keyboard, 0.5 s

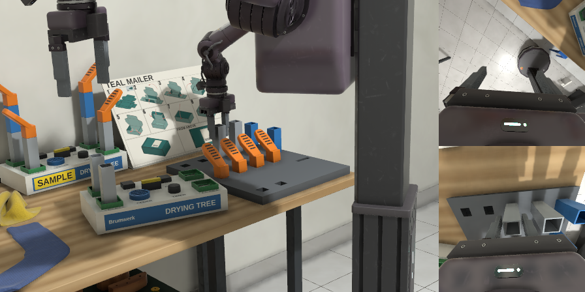R -24 520 2054, 0 100 0, 75 0 66, 43. L -233 183 1110, 0 100 0, 36 0 93, 110. Base. Camera 616, -1 26 96, 100 4 0

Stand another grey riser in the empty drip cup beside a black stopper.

R> r1 w1 x43
